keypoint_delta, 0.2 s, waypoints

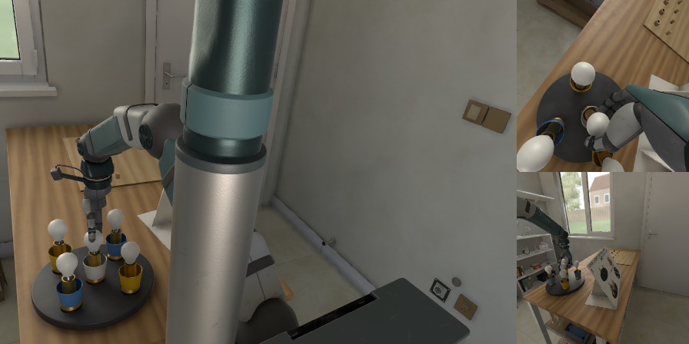R -328 634 797, 19 80 -58, -24 61 76, 52, tips 15 13 125, 21 80 126, 4 80 126. Base. Camera 796, 6 44 89, 99 -14 0

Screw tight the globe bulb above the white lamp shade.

R469500480587498549534503524t500500500i500500500m500500500
